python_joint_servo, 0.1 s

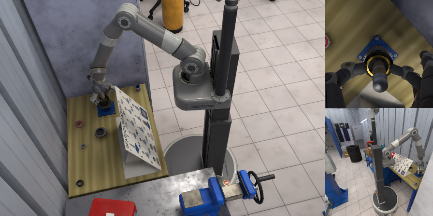R joints 14 48 4 105 -32 24 135, 612 -134 112, 11 -13 -99, -64 -77 3, 46, tips 0 -37 159, 30 100 175, 0 33 161, -30 94 176. Torso joints 921. Base. Camera 199 1192 1513, 2 -65 -76, -100 3 -6
arm.servo_j([0.242, 0.841, 0.068, 1.827, -0.550, 0.426, 2.359])
arm.gripper.move(0.046)
arm.move_thumb(0.000, -0.037, 0.159)
arm.move_index(0.030, 0.100, 0.175)
arm.move_middle(0.000, 0.033, 0.161)
arm.move_ring(-0.030, 0.094, 0.176)
torso.move(0.921)
base.move(0.000, 0.000, 0.000)

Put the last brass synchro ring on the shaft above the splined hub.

arm.servo_j([0.251, 0.805, 0.078, 1.838, -0.544, 0.456, 2.335])
arm.gripper.move(0.052)
arm.move_thumb(0.000, -0.039, 0.164)
arm.move_index(0.030, 0.102, 0.174)
arm.move_middle(0.000, 0.037, 0.161)
arm.move_ring(-0.030, 0.096, 0.175)
